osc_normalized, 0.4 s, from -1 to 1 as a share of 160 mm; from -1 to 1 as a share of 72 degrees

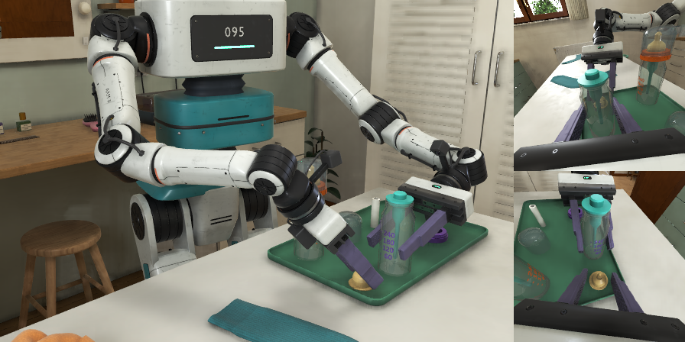R 588 0 830, 12 63 -76, 98 -18 0, 56. L 581 65 861, 12 -92 -37, -99 -13 0, 57. Base. Camera 1174 -562 1248, -82 49 -29, 52 86 -1

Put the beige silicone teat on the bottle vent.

[0.002, 0.000, -0.030, 0.000, 0.000, 0.000, 0.60, 0.000, 0.000, 0.000, 0.000, 0.000, 0.000, 0.24, 0.000, 0.000, 0.000]
